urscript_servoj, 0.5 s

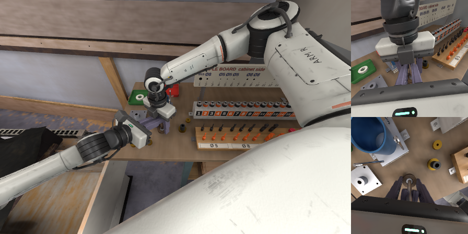R joints 104 26 -121 99 -80 65 132, 454 -120 24, 0 0 -100, -91 -42 0, 47. L joints 62 32 -87 114 -150 28 38, 454 -120 97, 39 -82 -41, -91 -42 0, 11. Torso joints 344. Base. Head -26 50. Camera 139 -34 489, 57 -29 -77, -45 -90 0
servoj([1.8204, 0.4567, -2.1078, 1.7255, -1.3953, 1.1274, 2.3025]) # right
rq_move(161) # right
servoj([1.0883, 0.5526, -1.5248, 1.9816, -2.6221, 0.4898, 0.6625]) # left
rq_move(233) # left
set_torso([0.344])
set_base([0.000, 0.000, 0.0000])
set_head([-0.4620, 0.8737])

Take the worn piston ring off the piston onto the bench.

servoj([1.8391, 0.4621, -2.0924, 1.7236, -1.3718, 1.1498, 2.2894]) # right
rq_move(181) # right
servoj([1.0441, 0.5433, -1.5076, 1.9530, -2.6141, 0.4836, 0.6153]) # left
rq_move(254) # left
set_torso([0.343])
set_base([0.000, 0.000, -0.0001])
